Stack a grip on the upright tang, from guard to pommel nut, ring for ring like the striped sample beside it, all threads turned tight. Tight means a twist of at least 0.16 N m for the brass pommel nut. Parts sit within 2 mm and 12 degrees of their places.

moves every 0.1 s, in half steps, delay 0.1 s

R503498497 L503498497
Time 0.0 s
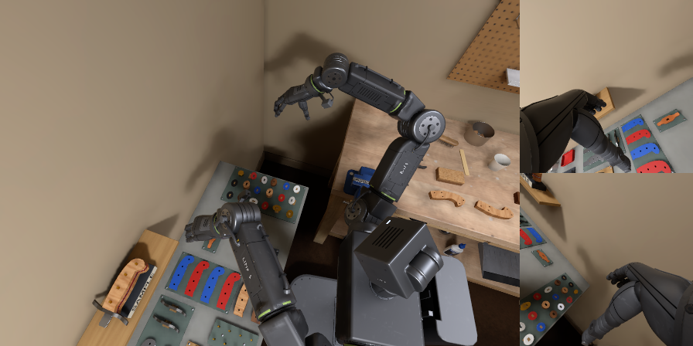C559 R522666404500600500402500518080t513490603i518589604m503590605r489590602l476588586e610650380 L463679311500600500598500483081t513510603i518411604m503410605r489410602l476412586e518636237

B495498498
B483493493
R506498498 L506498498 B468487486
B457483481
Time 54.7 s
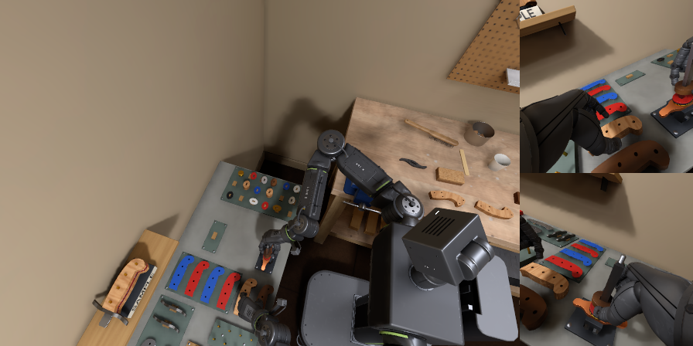C559 R503758319484591461406498533014t512521604i513557605m506537553r492535547l482534543e559696396 L489756280510592539593505464024t513486604i513436606m506464562r492466555l482467550e523691186

R502520499t500499500i500501500m500499500r500499500e498516499
Rt500498500i500501500e498506499
Rt500498500i500502500
Rt500495500i500505500m500500501r500500501l500500501
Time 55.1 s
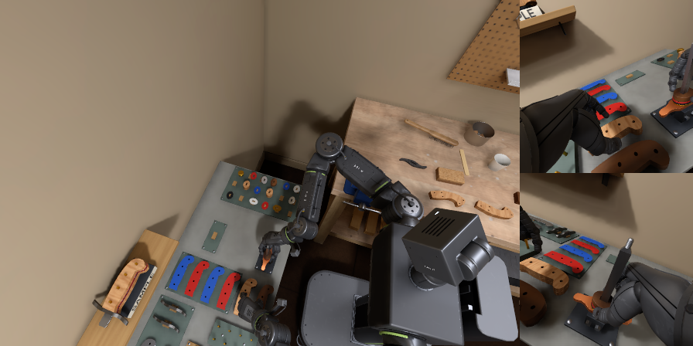C559 R503761318484591461406498533016t512519604i512559605m506537553r492534548l482534543e559700395 L490756280510592539593505464024t513486604i513436606m506464562r492466555l482467550e523692186

Rt500496500m500500505r500500503l500500502
Rr500500506l500499503
Rm500500505l501498503
Rm499500505l501498503
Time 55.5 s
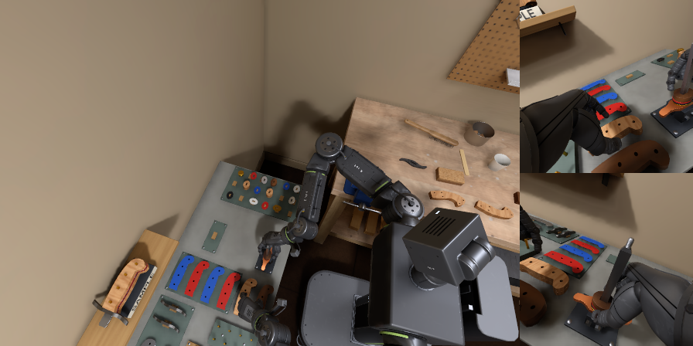C559 R503761318484591461406498533023t512515604i512564605m506536557r492534552l482534546e559700395 L489756280510592539593505464024t513486604i513436606m506464562r492466555l482467550e523691186

R502500501r500500502
R503500503r500500502
Rm500500501l500500501
Rl500500501
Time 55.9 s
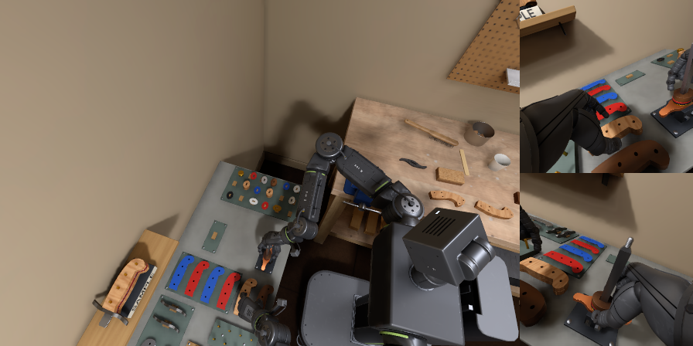C559 R503761319484591461406498533023t512515604i512564605m505536562r492534555l483532548e559700395 L490756280510592539593505464024t513486604i513436606m506464562r492466555l482467550e523691186

hold
R502498499l500500501
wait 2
R512496526l500501501
R526494551
R543496587e591490560
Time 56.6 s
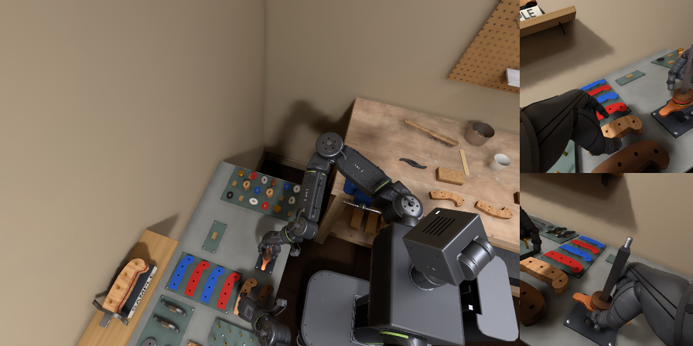C559 R503761319484591461406498533023t512515604i512564605m505536562r492534555l482532550e559700396 L489756280510592539593505464024t513486604i513436606m506464562r492466555l482467550e523691186

R557498612500502500500e621494568
R566502630500504500500e648498570
R570506636500506500500e668504567
R570510638e678510551
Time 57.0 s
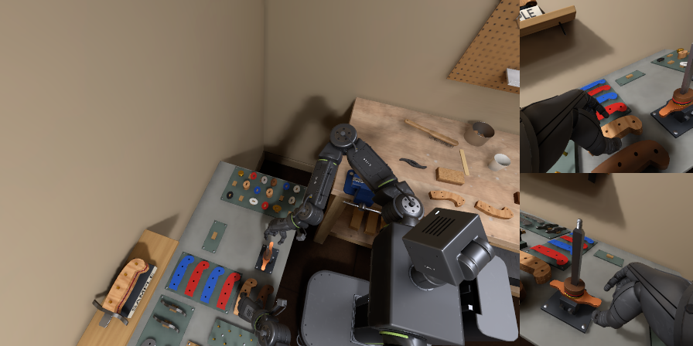C559 R510761334483591461406497534023t512515604i512564605m505536562r492534555l482533550e576699406 L490756280510592539593505464024t513486604i513436606m506464562r492466555l482467550e523691186

R570512638500504500500
R572512635500504500500
R572512637501506502500
R572514637
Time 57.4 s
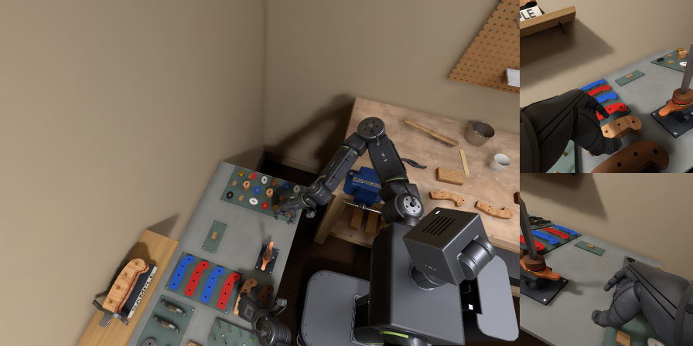C559 R520762356482591461407497536023t512515604i512564605m505536562r492534555l482533550e603701413 L490756281510592539593505464024t513486604i513436606m506464562r492466555l482467550e523691186

R572514637501506502500
R572516637
R569516634502504499500
R563516619502504499500
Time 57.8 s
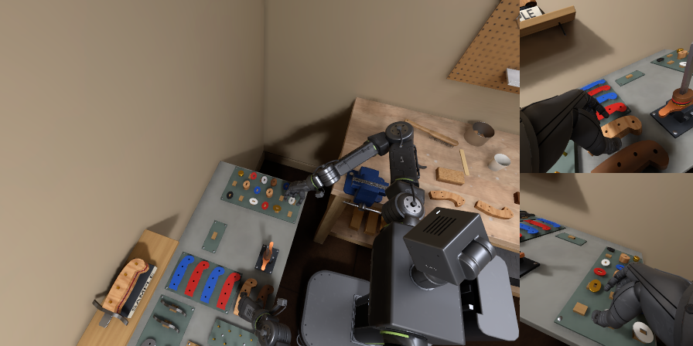C559 R531765377481590461408497539023t512515604i512564605m505536562r492534555l482533550e629705410 L490756281510592539593505464024t513486604i513436606m506464562r492466555l482467550e523691186

R550514596
R534510563
hold
hold
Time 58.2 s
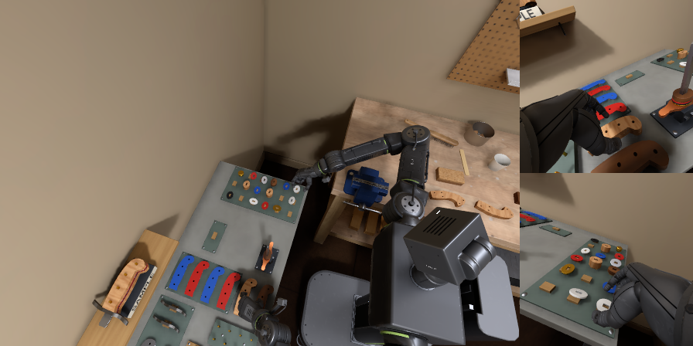C559 R539767393480590462409497540023t512515604i512564605m505536562r492534555l482533550e640704406 L490756281510592539593505464024t513486604i513436606m506464562r492466555l482467550e523691186

hold
hold
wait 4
R501498496
hold
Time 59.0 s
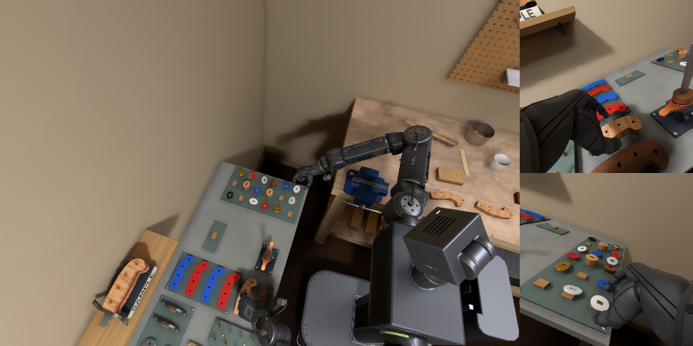C559 R540768395480591462409497540023t512515604i512564605m505536562r492534555l482533550e641704406 L490756281510592539593505464024t513486604i513436606m506464562r492466555l482467550e523691186

hold
hold
hold
R494510500
R488524502
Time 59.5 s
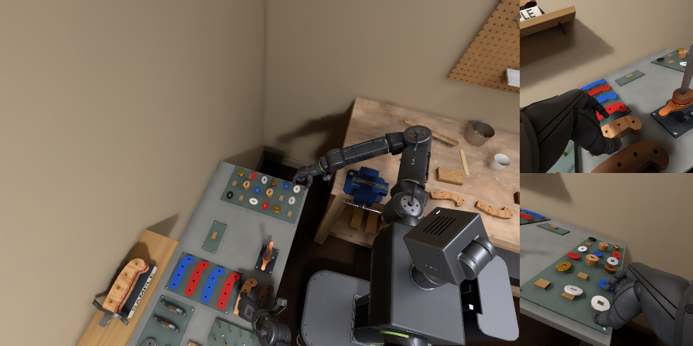C559 R540768395480591462409497540023t512515604i512564605m505536562r492534555l482533550e640704406 L490756281510592539593505464024t513486604i513436606m506464562r492466555l482467550e523691186

R487536504
R490540503501502502500
R495534504
R498524501t500502500i500497500
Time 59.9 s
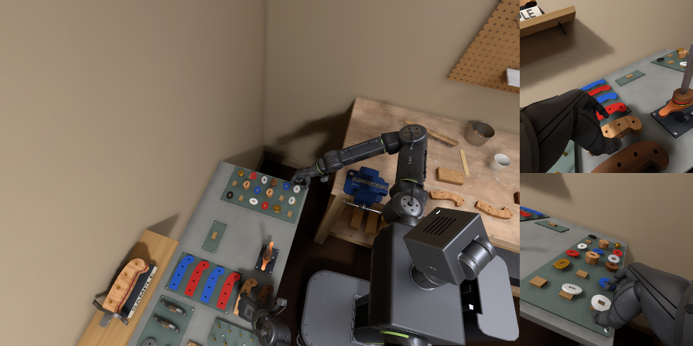C559 R538772395480591462409497540023t512515604i512564605m505536562r492534555l482533550e637704408 L490756281510592539593505464024t513486604i513436606m506464562r492466555l482467550e523691186

Rt500504500i500495500
R501504496t500504500i500495500
Rt500504500i500495500
Rt500503500i500495500
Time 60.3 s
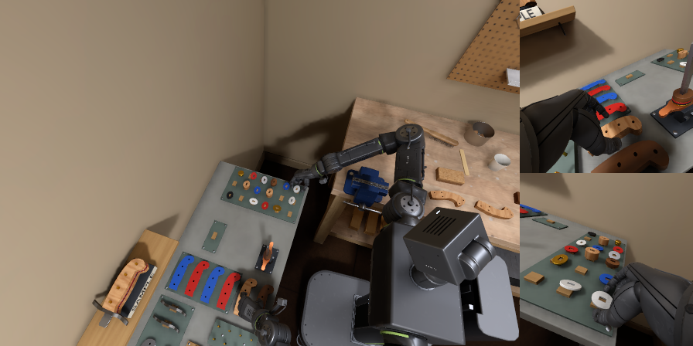C559 R537775395479590463409496541018t512518604i513561605m505536562r492534555l482533550e635705408 L490756281510592539593505464024t513486604i513436606m506464562r492466555l482467550e523691186

Rt500503500i500495500
Rt501500500i500498499
Rt501506499i501493498r500500499l500500499
Rt501512498i502488497m500500498r500500497l500500498
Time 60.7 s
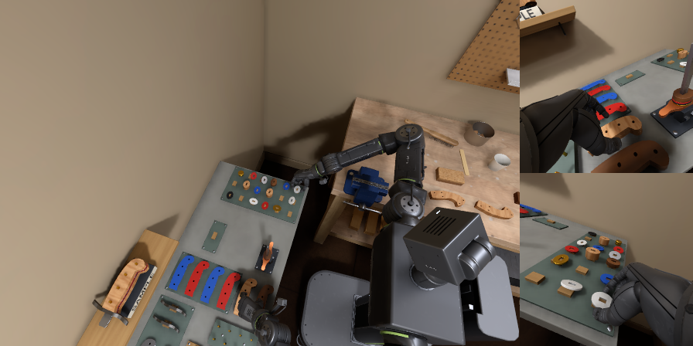C559 R537775395479590463409496541015t512519604i513558606m505536562r492534555l482533550e635705408 L490756281510592539593505464024t513486604i513436606m506464562r492466555l482467550e523691186

Rt501515496i502486496m500500497
Rl501500498
R501496498t501515496i502486496m500500497r500500498l501500498
R496482487m500500497r500500498
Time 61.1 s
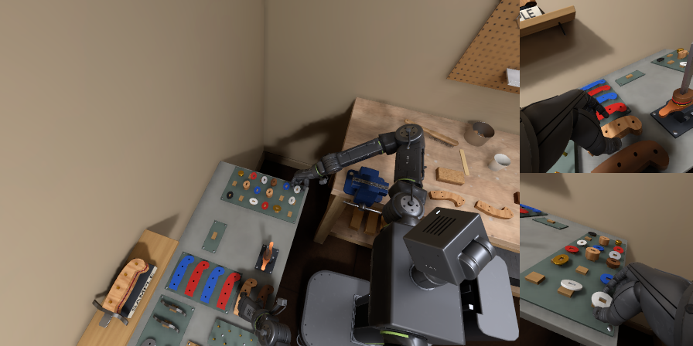C559 R537775395479590463409496541013t513520604i513556605m505536559r492534553l482533548e635705408 L490756281510592539593505464024t513486604i513436606m506464562r492466555l482467550e523691186

R489462472r500500498l500500498
R478440446500498500500m500500497r500500498l500500498
R467424424499496498500
R460418408m500500498r499500498l500500498
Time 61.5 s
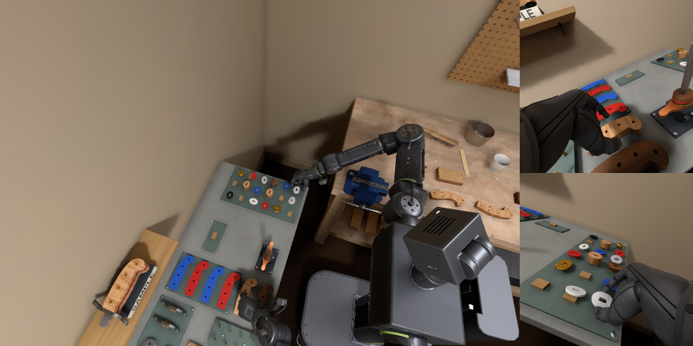C559 R536771392479590463409496541013t512520604i514556605m505536556r492534550l482533546e635705408 L490756281510592539593505464024t513486604i513436606m506464562r492466555l482467550e523691186

R455416399499496498500
R454418395500496500500m500501498r500501498l500501498
R453420391500496500500
R452422389498496501500
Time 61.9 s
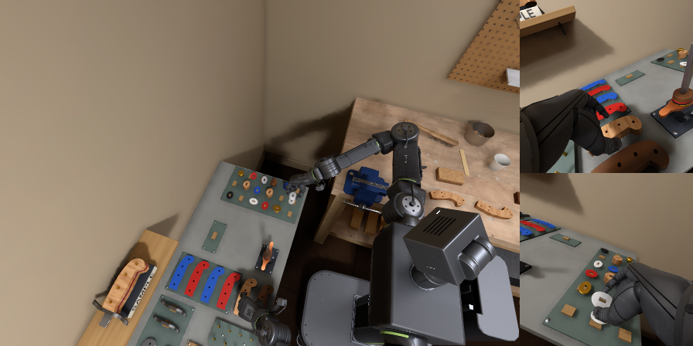C559 R529759378481591462408497539013t512520604i514556605m505537554r492534548l482533544e628704410 L490756281510592539593505464024t513486604i513436606m506464562r492466555l482467550e523691186

R452424389498496501500
R452428387498496501500r499501499l500501499e376460510 Le500498500
R451428385500496500500
R449432386500496500500
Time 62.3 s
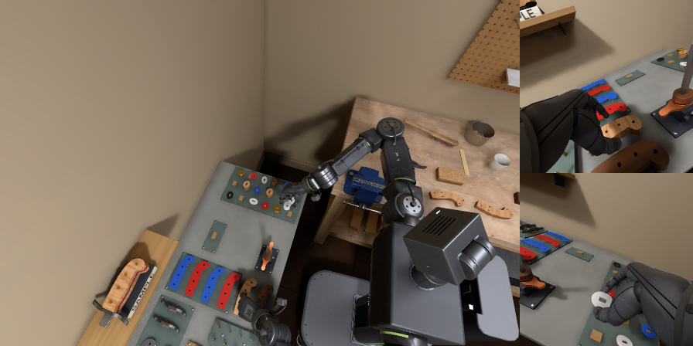C559 R522747361482590461407498537014t512520604i514556605m505537553r492535547l482534543e613701413 L490756281510592539593505464024t513486604i513436606m506464562r492466555l482467550e523691186

R449434386500494500500
R448438384
R450440381500496500500e359442455
R449448379500496500500e361442441
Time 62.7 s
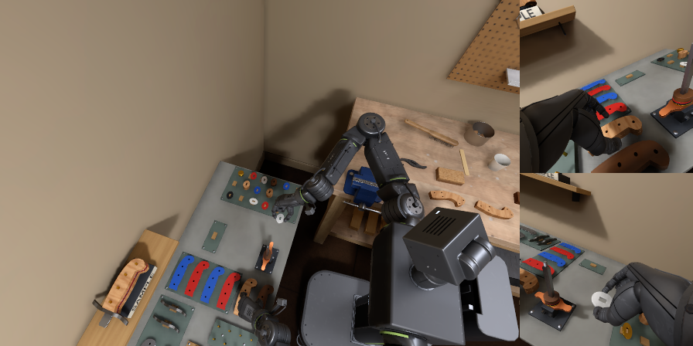C559 R514737344484591461406498535014t512520604i514556605m505537553r491535547l482535542e591692411 L490756281510592539593505464024t513486604i513436606m506464562r492466555l482467550e523691186

R449456379500496500500t503515496i501486496r500501500e370446435
R456476394498496501500e389464435
R464492415
R480502446498498501500
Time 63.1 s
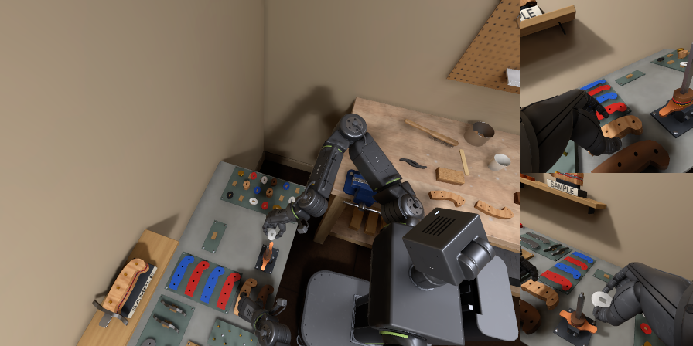C559 R506730326485591461406499533014t514520604i513556605m505537553r491536547l482535542e571684402 L489756280510592539593505464024t513486604i513436606m506464562r492466555l482467550e523691186

hold
Rt500514497
hold
hold
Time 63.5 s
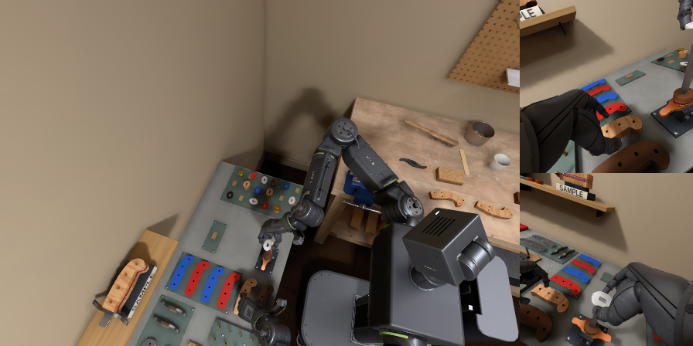C559 R503731319485591460405499532014t514520604i513556605m505537553r491536547l482535542e564683397 L489756280510592539593505464024t513486604i513436606m506464562r492466555l482467550e523691186

hold
hold
hold
R503500503
hold
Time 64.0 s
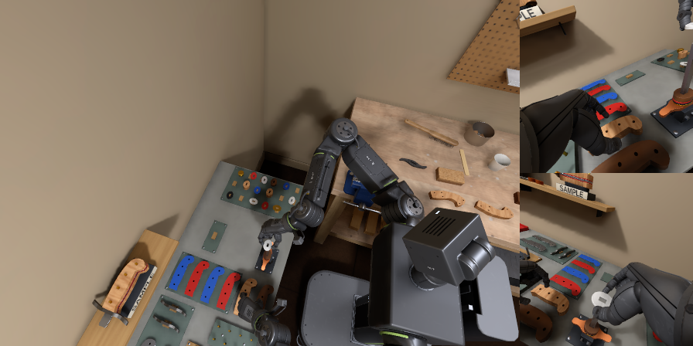C559 R503731319485590460405499532014t513520604i513556605m505537553r491536547l482535542e564683397 L489756280510592539593505464024t513486604i513436606m506464562r492466555l482467550e523691186

hold
hold
hold
R502500499502498499500
R502504499502496501500t500515496
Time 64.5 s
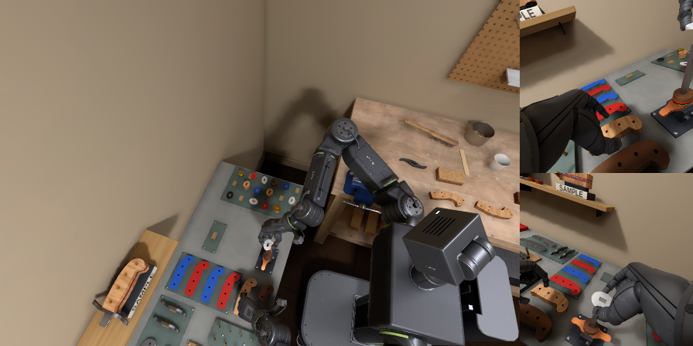C559 R503731319485590460405499532014t513520604i513556605m505537553r491536547l482535542e564683397 L490756280510592539593505464024t513486604i513436606m506464562r492466555l482467550e523691186

R502508499
R502514499502498501500
R502520499
R504526499
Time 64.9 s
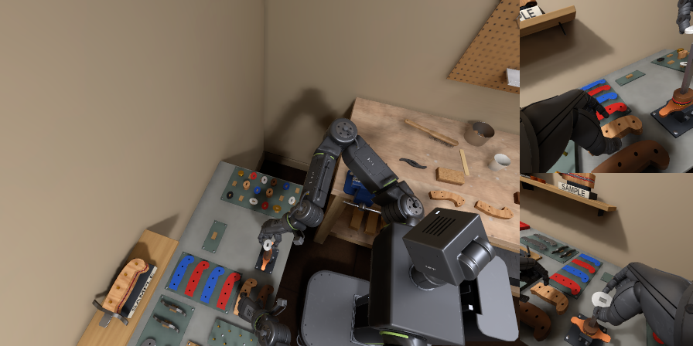C559 R503732319485591461405498531014t512520604i513557605m505537553r491536547l482535542e564684397 L490756280510592539593505464024t513486604i513436606m506464562r492466555l482467550e523691186

R504532499
R502542499
R502560501
R502580501e487544500
